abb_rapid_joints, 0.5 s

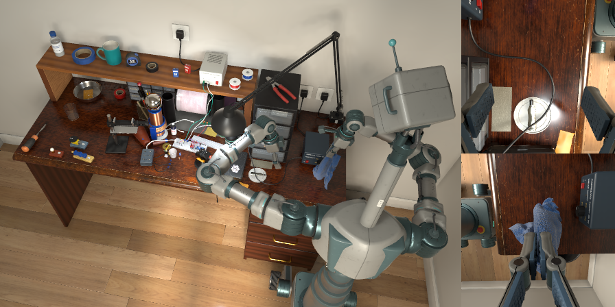R joints 100 8 -71 95 95 -97 -3, 438 92 238, 0 21 -98, 100 1 0, 2. L joints 85 74 -68 115 108 -86 -48, 429 296 161, 0 -38 -92, -100 -1 0, 91. Torso joints 254. Base. Camera -686 367 1560, 62 8 -78, 17 -98 3
T_ROB_R: MoveAbsJ [100.3,8.5,-70.9,94.6,95.2,-96.7,-3.3], vmax, fine, tool0;
T_ROB_R: g_MoveTo 1.9;
T_ROB_L: MoveAbsJ [85.2,74.1,-68.0,114.8,108.2,-85.8,-48.4], vmax, fine, tool0;
T_ROB_L: g_MoveTo 90.8;
Set_torso [253.8];
Set_base [0.0,0.0,0.0];

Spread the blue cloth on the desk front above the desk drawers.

T_ROB_R: g_MoveTo 4.0;
T_ROB_L: MoveAbsJ [85.2,74.3,-67.9,115.0,108.3,-85.8,-48.4], vmax, fine, tool0;
Set_base [0.0,0.2,0.0];
